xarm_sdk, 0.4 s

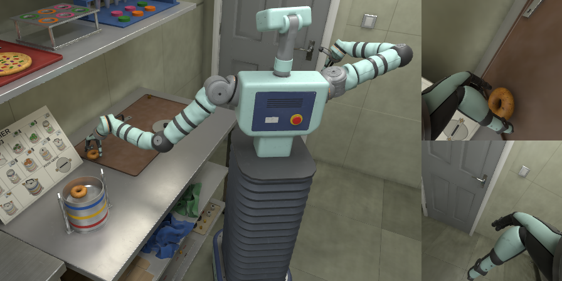R 458 -383 1169, 22 27 -94, 77 -63 0, 81, tips 13 -10 103, 18 89 104, 3 90 105. L 158 795 889, -18 10 -98, -50 -87 0, 51, tips 12 4 105, 13 -83 106, 5 -37 62. Base. Camera -1177 403 1884, 81 -10 -57, -9 -99 4
right.set_servo_cartesian([457.6, -383.1, 1168.6, -179.9, -20.0, 50.6])
right.set_gripper_position(850)
right.move_thumb(12.6, -10.3, 103.3)
right.move_index(17.8, 89.0, 104.3)
right.move_middle(3.4, 89.6, 105.3)
left.set_servo_cartesian([157.7, 794.6, 889.1, -179.8, 11.8, -30.0])
left.set_gripper_position(537)
left.move_thumb(12.3, 3.8, 104.6)
left.move_index(12.8, -82.6, 105.8)
left.move_middle(4.9, -36.9, 62.0)
base.move(0.0, 0.0, 0.0)

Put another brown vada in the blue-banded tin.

right.set_servo_cartesian([457.4, -383.2, 1168.6, -179.9, -20.1, 50.6])
left.set_servo_cartesian([157.9, 794.5, 880.9, -179.7, 11.7, -30.0])
left.set_gripper_position(483)
left.move_thumb(12.8, -0.4, 104.6)
left.move_index(12.8, -79.6, 105.8)
left.move_middle(5.0, -36.9, 62.1)
base.move(0.1, -0.1, 0.0)
